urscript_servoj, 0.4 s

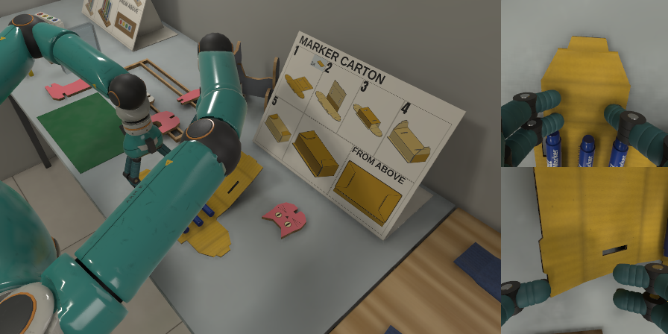R joints 133 22 -88 49 -69 91 54, 583 67 68, -11 1 -99, -99 -2 11, 48, tips 0 -35 130, 12 30 130, -12 30 131. L joints 118 68 -80 124 -84 76 82, 428 103 19, -2 -12 -99, 100 0 -2, 36, tips 0 26 144, 12 -28 145, -12 -26 146. Torso joints 304. Base. Camera 158 -535 712, 47 52 -71, 74 -68 -1
servoj([2.3260, 0.3753, -1.5327, 0.8483, -1.2092, 1.5956, 0.9417]) # right
rq_move(157) # right
set_thumb([0.000, -0.035, 0.130]) # right
set_index([0.012, 0.030, 0.130]) # right
set_middle([-0.012, 0.030, 0.131]) # right
servoj([2.0662, 1.1809, -1.3998, 2.1598, -1.4577, 1.3270, 1.4370]) # left
rq_move(182) # left
set_thumb([0.000, 0.026, 0.144]) # left
set_index([0.012, -0.028, 0.145]) # left
set_middle([-0.012, -0.026, 0.146]) # left
set_torso([0.304])
set_base([0.000, 0.000, 0.0000])

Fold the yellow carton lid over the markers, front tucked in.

servoj([2.3786, 0.4732, -1.5376, 1.0502, -1.1561, 1.5764, 1.0417]) # right
rq_move(183) # right
set_thumb([0.000, -0.022, 0.127]) # right
set_index([0.012, 0.031, 0.131]) # right
servoj([2.0449, 1.1761, -1.4129, 2.1552, -1.4758, 1.3086, 1.4373]) # left
rq_move(180) # left
set_thumb([0.000, 0.028, 0.145]) # left
set_index([0.012, -0.026, 0.146]) # left
